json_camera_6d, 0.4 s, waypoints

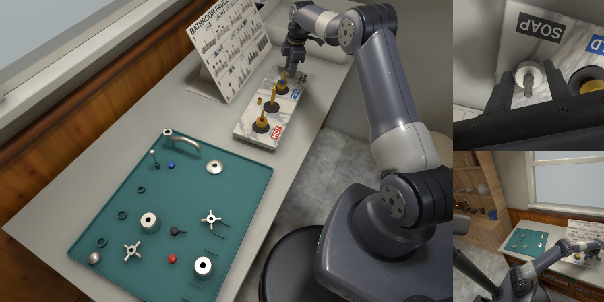R 244 -310 1073, 0 58 81, 11 81 -58, 42. Base. Camera 749, -2 -59 -81
{"arm": {"position": [0.244, -0.310, 1.073], "rotation": [0.994, -0.091, 0.061, 0.109, 0.807, -0.581], "gripper": 0.042}, "base": [0.000, 0.000, 0.000]}

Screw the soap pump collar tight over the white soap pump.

{"arm": {"position": [0.244, -0.310, 1.072], "rotation": [0.490, -0.709, 0.508, 0.872, 0.396, -0.288], "gripper": 0.042}, "base": [0.000, 0.000, 0.000]}
